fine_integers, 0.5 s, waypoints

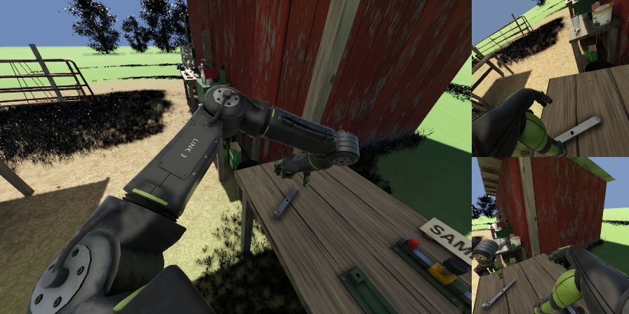R 467 -213 335, 15 73 -66, 94 10 32, 87, tips 15 -3 125, 24 97 126, 6 100 125, -10 40 66, -21 39 59. L 545 174 153, 18 0 -98, -1 -100 0, 84, tips 15 1 125, 24 -97 126, 6 -100 125, -10 -40 65, -21 -39 59. Base. Head 41 35. Camera 90 55 547, 62 53 -58, 65 -76 0
46731,-21277,33481,-15879,-20284,-10357,8670,1516,-321,12510,2355,9720,12578,600,9978,12527,-989,3977,6593,-2123,3886,5932,54515,17388,15276,31276,-84,2789,8420,1508,64,12538,2370,-9747,12598,584,-9965,12525,-963,-4032,6523,-2111,-3892,5880,0,0,0,7078,6189

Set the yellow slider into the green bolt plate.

51464,-31770,26162,-19350,-18957,-9022,7545,1505,99,12430,2391,9340,12521,597,9174,12529,-984,4012,6621,-2138,3889,5943,54513,17402,13215,31277,-81,2781,7594,1507,-158,12446,2368,-9152,12536,679,-9011,12524,-962,-4029,6610,-2112,-3891,5968,-3,1,0,7078,6189
